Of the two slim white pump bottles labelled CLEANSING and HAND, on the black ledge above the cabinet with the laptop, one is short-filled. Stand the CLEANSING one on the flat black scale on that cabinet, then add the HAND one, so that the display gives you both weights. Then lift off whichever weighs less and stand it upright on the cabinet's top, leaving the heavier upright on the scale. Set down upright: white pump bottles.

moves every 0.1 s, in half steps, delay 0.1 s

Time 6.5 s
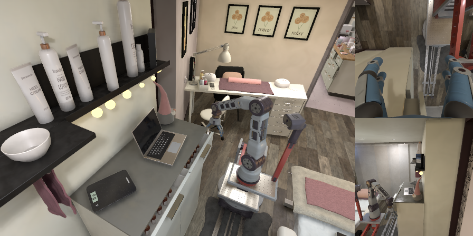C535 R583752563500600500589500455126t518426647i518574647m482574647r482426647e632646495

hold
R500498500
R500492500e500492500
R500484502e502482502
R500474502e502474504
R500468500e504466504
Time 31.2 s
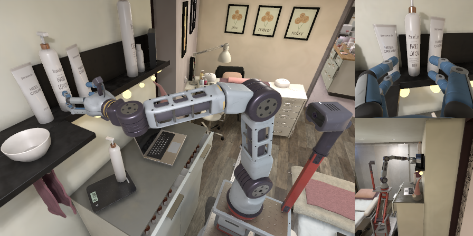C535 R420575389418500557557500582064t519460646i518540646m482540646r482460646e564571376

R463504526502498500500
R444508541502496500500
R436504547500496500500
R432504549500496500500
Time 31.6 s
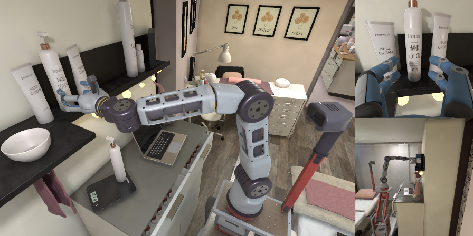C535 R412576395417500555555500583064t519460646i518540646m482540646r482460646e559572376

R440502541
R453500530
R463500522
R471498519
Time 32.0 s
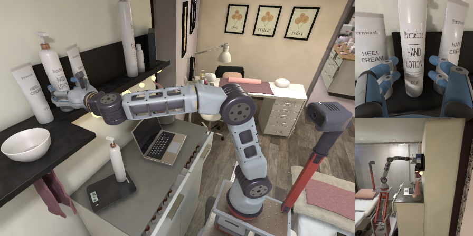C535 R399576404416500554554500584064t519460646i518540646m482540646r482460646e546577378

R475500517
R485500511
hold
hold
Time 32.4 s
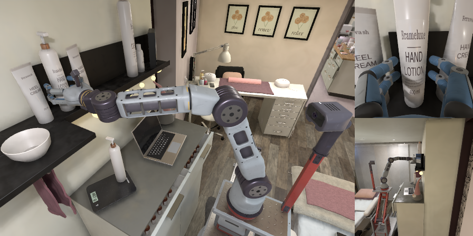C535 R395576406416500554554500584064t519460646i518540646m482540646r482460646e542578379

hold
Rt500502500i500498500m500498500r500502500
Rt500505500i500495500m500495500r500505500
Rt500509500i500491500m500491500r500508500
Rt500511500i500489500m500489500r500511500
Rt500503500i500495500m500495500r500505500
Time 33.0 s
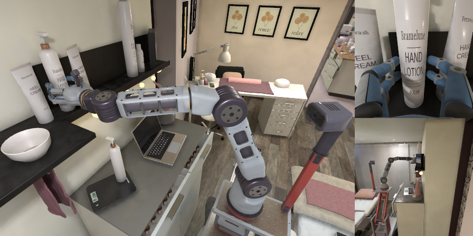C535 R395576406416500554554500584049t519467647i518533646m482533647r482467646e542578379

Rt500507498i500488498m500488498r500512498
Rt500513496i500479494m500480494r500520495
Rt500517495i500475493m500476493r500524493
R500498498i500477493
R502482498m500479494r500523493
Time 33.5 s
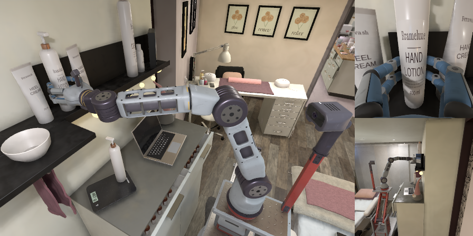C535 R395576406416500554554500584044t519470646i518530646m482529646r482470646e542578379

R506466496
R519464489
R535476478
R556488463
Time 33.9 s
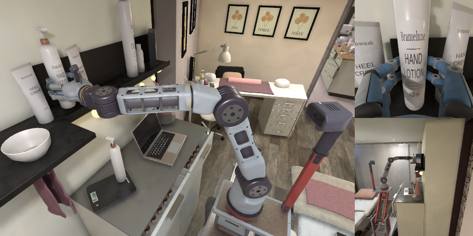C535 R398571404416500554554500584042t519471646i518529646m482529646r482471646e546577378

R572494454
R576498452
R570502460
R573510478
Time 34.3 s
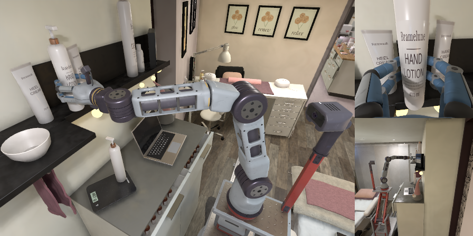C535 R413570395416500554554500584042t519471646i518529646m482529646r482471646e560572377

R578520500
R583542512
R579564516498502500500
R569582513
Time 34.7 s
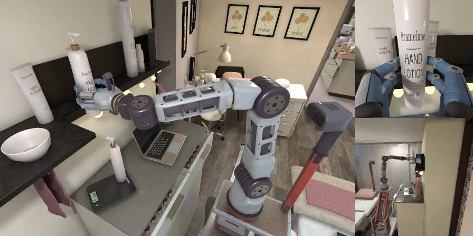C535 R427575395416499554554500584042t519471646i518529646m482529646r482471646e573569379

R558592505
R546600498500502498500
R536604492
R523608489500502498500
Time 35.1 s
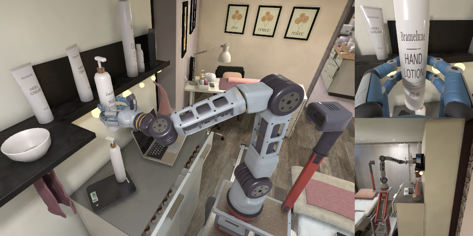C535 R441594396416499555555500584042t519471646i518529646m482529646r482471646e582568380

R517610485498504498500
R509610482
R505610480500502500500
R499610480500502500500
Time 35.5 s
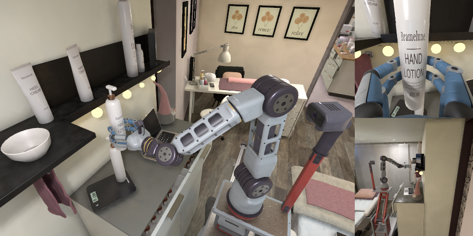C535 R445618393417500556556500583042t519471646i518529646m482529646r482471646e575569378

R493610478
R487610477500504498500
R481608479
R473606479500502500500
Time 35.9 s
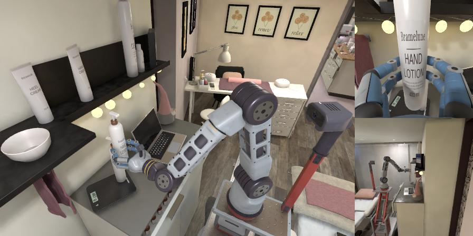C535 R444641389418500558558500582042t519471646i518529646m482529646r482471646e557573372

R469606484
R459604486
R454598492498502498500
R444588501
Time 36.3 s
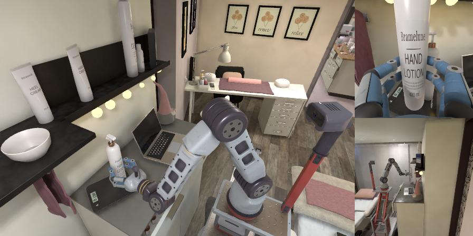C535 R437664385419500558558500581042t519471646i518529646m482529646r482471646e535584364

R440576509500500500500
R447554515
R461532512
R480512509
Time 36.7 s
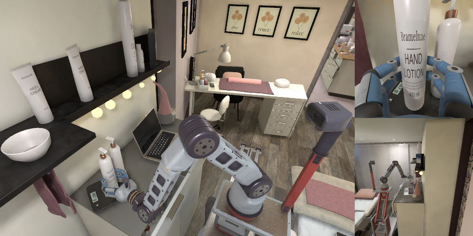C535 R424681386419500559559500581042t519471646i518529646m482529646r482471646e516598362

hold
hold
R500498498
hold
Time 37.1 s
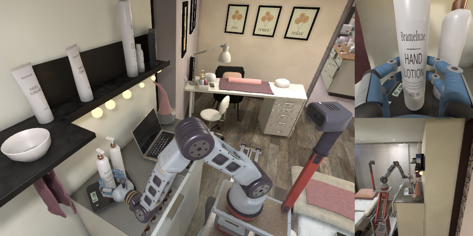C535 R423682387419500559559500581042t519471646i518529646m482529646r482471646e515599362

hold
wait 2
R500498498
hold
hold
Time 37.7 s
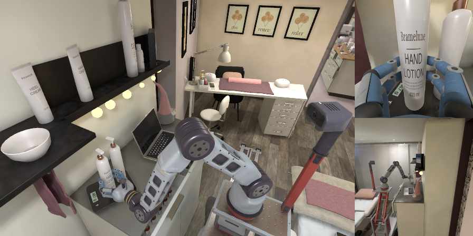C535 R422682387419500559559500581042t519471646i518529646m482529646r482471646e515599362

hold
R487504511
R473510521
R465518528
R465520528
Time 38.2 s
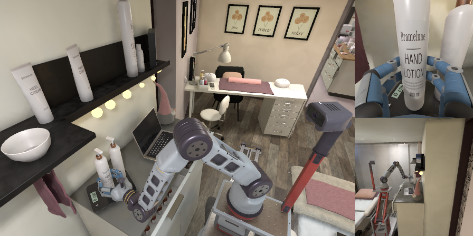C535 R419684390419500559559500581042t519471646i518529646m482529646r482471646e512601364

R475526517
R490526508
R498524500
R500518500
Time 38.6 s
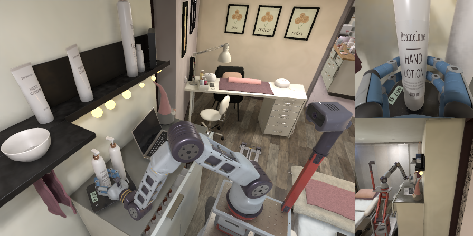C535 R414689393419500559559500581042t519471646i518529646m482529646r482471646e508605365

hold
R502504500
hold
hold
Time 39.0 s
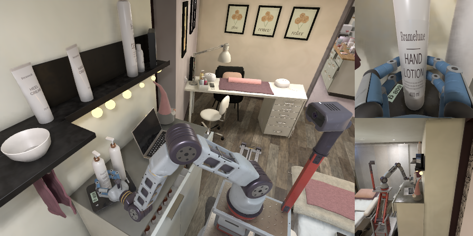C535 R415691393419500559559500581042t519471646i518529646m482529646r482471646e507607365

Rt500507499i500489498m500489498r500512498
R500502500t499500500i500499500m500499500r500501500
Rt500499500i500501500m500501500r500499500
hold
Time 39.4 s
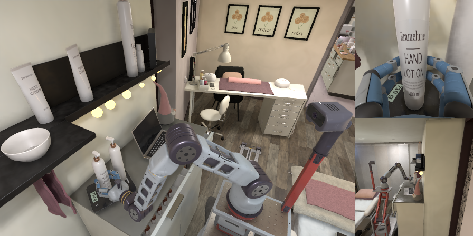C535 R415691393419500559559500581044t519470646i518529646m482529646r482470646e507607365

Rt501500500i500500499m500500499r500500499
Rt500499500i500501500m500501500r500499500
Rt500495500i500505500m500505500r500496500
Rt500491500i500510500m500510500r500491500
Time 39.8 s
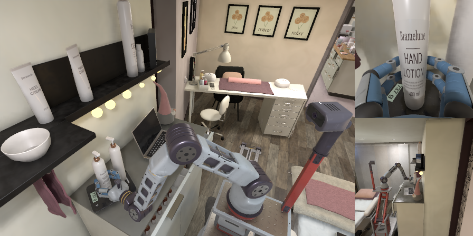C535 R414691393419500559559500581047t519468646i518531646m482531646r482468646e507607365

Ri500508501m500508501r500493501
Rt500496501
hold
hold
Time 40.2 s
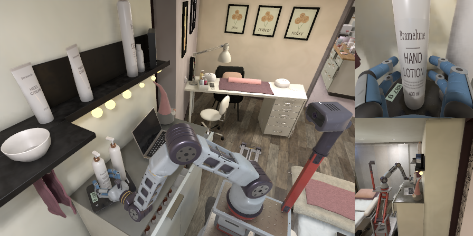C535 R415691393419500559559500581064t519460646i518540646m482540647r482460646e507607365

hold
R500498500
hold
R500498500
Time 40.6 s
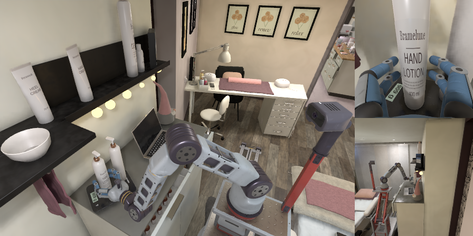C535 R414691393419500559559500581064t519460647i518540647m482540647r482460647e507607365

R508498494
R525498483
R537498472
R541498470
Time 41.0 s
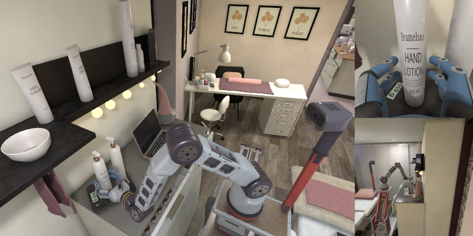C535 R418691390419500559559500581064t519460647i518540647m482540647r482460647e509605363

R532496468500504500500
R518492469500506500500
R505492474500506500500
hold
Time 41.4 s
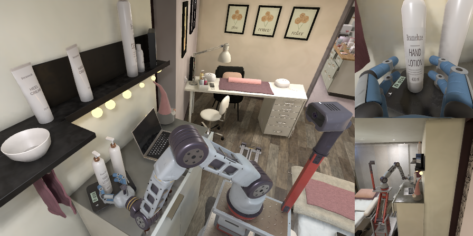C535 R424689384421500561561500579064t519460647i518540647m482540647r482460647e512604358

hold
hold
R500500500
R496504508
R487512525
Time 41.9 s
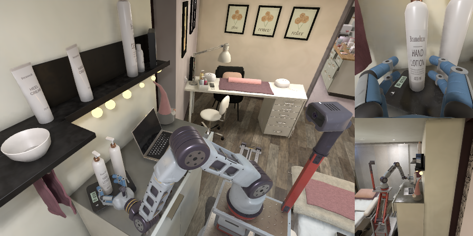C535 R424689383421500562562500579064t519460647i518540647m482540647r482460647e512604357

R478516535
R474510531
R471502525
R471500523
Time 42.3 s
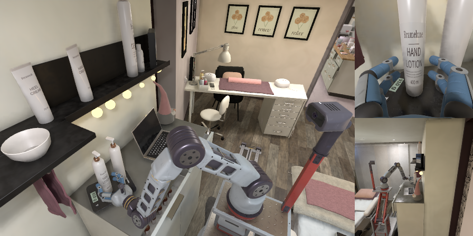C535 R420692389421500562562500579064t519460647i518540647m482540647r482460647e508606361

R479500517
R490500506
hold
hold
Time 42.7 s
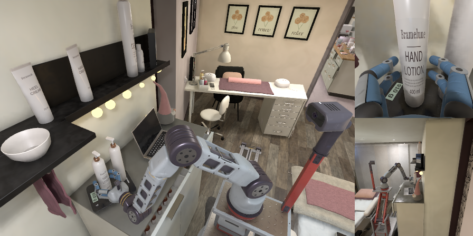C535 R415692392421500562562500579064t519460647i518540647m482540647r482460647e507608364

hold
Rt500504500i500497500m500497500r500504500
Rt500507500i500493500m500493500r500507500
Rt500510500i500490500m500490500r500510500
Rt500505500i500489500m500490500r500505500
Rt500506500i500495500m500495500r500505500
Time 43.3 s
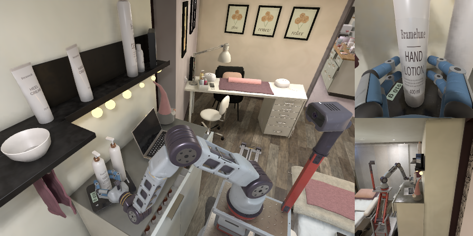C535 R415692392421500562562500579050t519468647i518533647m482533647r482467647e507608364

Rt500502500i500499500m500499500r500502500
Rt500509498i500491498m500490498r500512498
Rt500515495i500480494m500480494r500521494
Rt500519494i500473491m500473491r500527491
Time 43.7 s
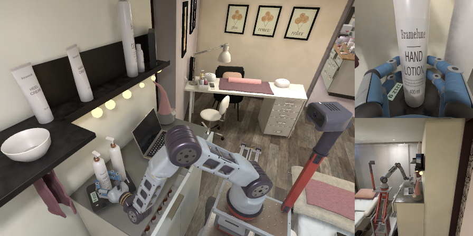C535 R415692392421500562562500579047t519469647i518532647m482532647r482469647e507608364

Ri500475492m500475492r500524492
R500492500t500516495i500477493m500476493r500522493
R502478498i500478494m500477494
R511462487t500515496m500478494r500521494
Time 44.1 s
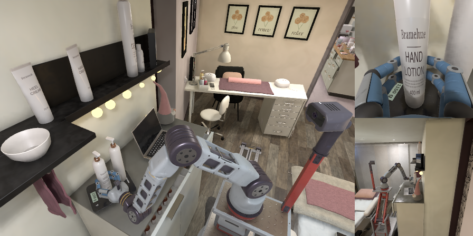C535 R415691392421500562562500579043t519471646i518530646m482530646r482471646e508606364

R525454471
R542458458
R558466453
R570482456
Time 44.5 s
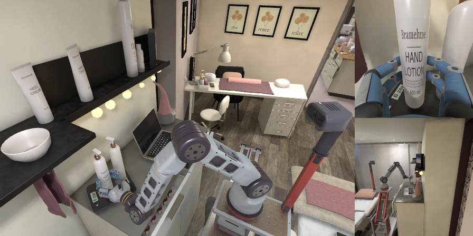C535 R422682386421500561561500579043t519471646i518530646m482530646r482471646e516599360

R574496460
R574510462
R574520464
R569534470
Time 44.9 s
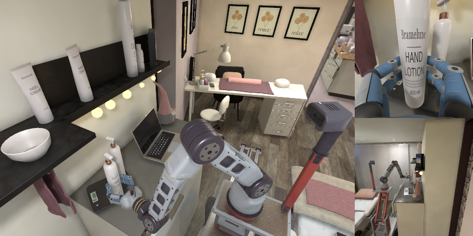C535 R438682377421500561561500579043t519471646i518530646m482530646r482471646e522596353

R557546475
R537550482t500514496i500479494m500479494r500520494
R517544489
R506534498
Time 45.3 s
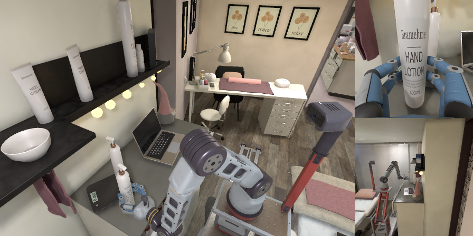C535 R448692372421500561561500579043t519471646i518530646m482530646r482471646e519602345

R500526500
R500516500
hold
hold
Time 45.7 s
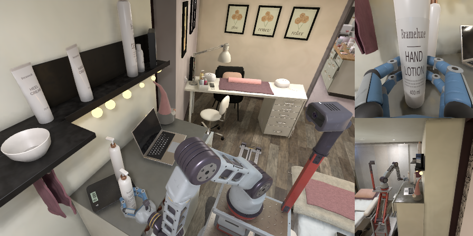C535 R448696372421499562562500579043t519471646i518530646m482530646r482471646e517604344

hold
Rt500508499i500489498m500489498r500511498
R500502502t499500500i500499500m500499500r500501500
Rt500499500i500501500m500501500r500499500
hold
R500500500t500500499i500501500m500501500r500500499
R502498498
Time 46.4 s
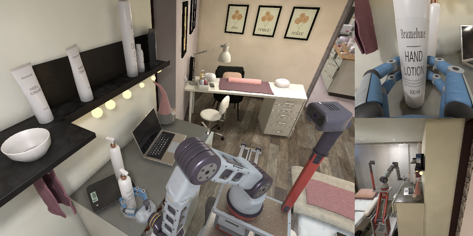C535 R448696372421500562562500579048t519469647i518532646m482532646r482468646e517604344

R517498487t500496500i500504500m500504500r500496500
R535498472t500491500i500509500m500509500r500491500
R552494457t500489501i500512500m500512500r500489501
R560490451t500493500i500508500m500508500r500492500
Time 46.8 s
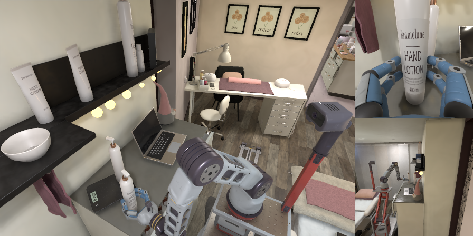C535 R452696370421500561561500579055t519465646i518536646m482536647r482465646e519604342

R565482449i500503500m500503500r500497500
R563472449i500499500
R562464451m500499500
R556462455
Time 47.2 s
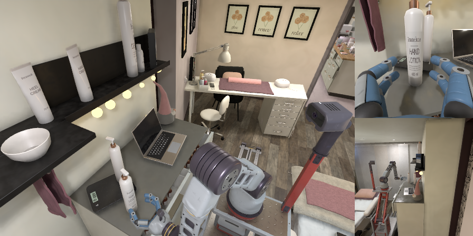C535 R465692359421500561561500579069t519458646i518543646m482543647r482458646e530599333

R546468464
R533478474
R515488487
hold
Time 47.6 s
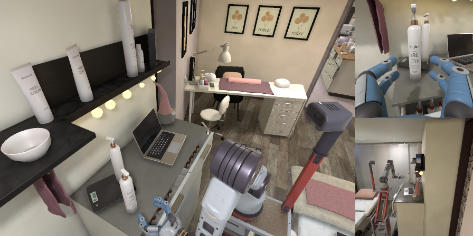C535 R476685351421500561561500579068t519458646i518542646m482543647r482458646e541594331

hold
R500500500
hold
hold
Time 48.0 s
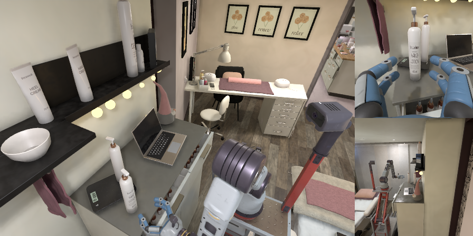C535 R476685351421500562562500579068t519458646i518542646m482542647r482458646e541593330

hold
hold
hold
hold
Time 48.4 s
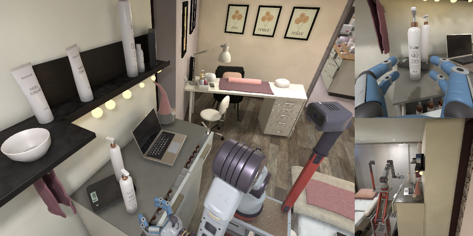C535 R476685351421500562562500579068t519458646i518542646m482542647r482458646e541593330

done
